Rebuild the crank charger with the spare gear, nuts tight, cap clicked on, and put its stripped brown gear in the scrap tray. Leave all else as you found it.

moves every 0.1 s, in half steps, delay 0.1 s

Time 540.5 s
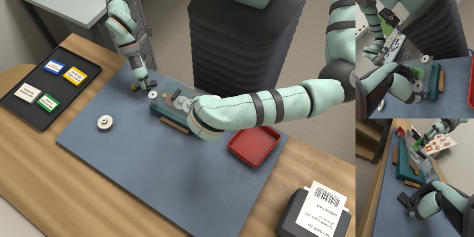C559 R454675384500600500532500405018t512523604i517553605m504554605e431631477 L500657339500600500529500404033t513483604i518438606m503438605e573616335

R503500500
hold
hold
Lt500498500i500504500m500503500
L501498501t500495500i500506500m500505500
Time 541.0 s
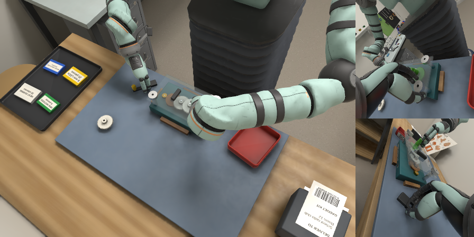C559 R454675384500600500532500405018t512523604i517553605m504554605e431631477 L500657339500600500529500404032t513483604i518438606m503438605e573616335

hold
Lt500496500i500506500m500505500
Lt500501500i500501500m500505500
L501498501500494500500m500505500
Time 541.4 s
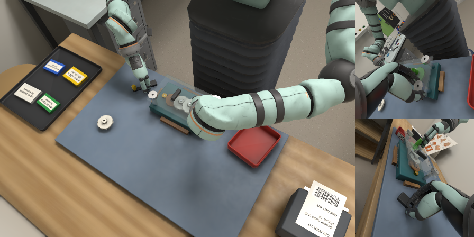C559 R454675384500600500532500405018t512523604i517553605m504554605e431631477 L500657339500600500529500404024t513480604i518443606m503443605e573616335

L501498501500460500500t500497500i499505499m500501500e530522509
L503498500500422500500t501488498i499510498m500501499
L503498500499406501500t502481495i499514496m500504498
L503498500499402501500t503478493i499516495m500507497e567532525
